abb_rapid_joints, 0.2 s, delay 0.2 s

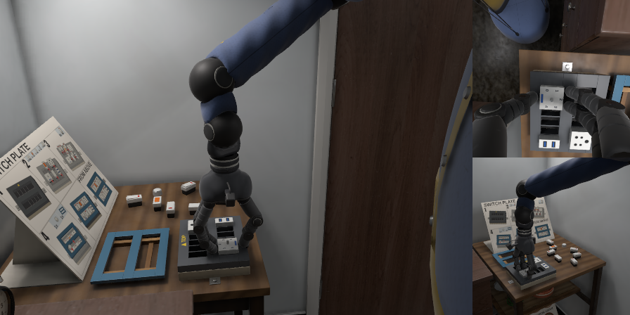R joints 83 51 -115 121 -66 -19 125, 557 -281 63, 0 0 -100, 85 53 0, 49, tips 0 -36 177, 15 35 178, -15 35 178. Torso joints 832. Base. Camera 194 372 567, 42 -82 -38, -89 -45 -3
MoveAbsJ [83.4,51.3,-114.9,120.8,-65.6,-18.6,124.5], vmax, fine, tool0;
g_MoveTo 48.9;
Set_thumb [0.0,-36.3,176.8];
Set_index [15.2,35.1,178.3];
Set_middle [-15.2,35.1,178.2];
Set_torso [831.9];
Set_base [0.0,0.0,0.0];

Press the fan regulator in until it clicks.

MoveAbsJ [85.5,50.6,-114.5,122.0,-70.6,-15.2,127.6], vmax, fine, tool0;
g_MoveTo 47.6;
Set_thumb [0.0,-35.3,176.8];
Set_index [15.2,34.4,178.5];
Set_middle [-15.2,34.1,178.2];
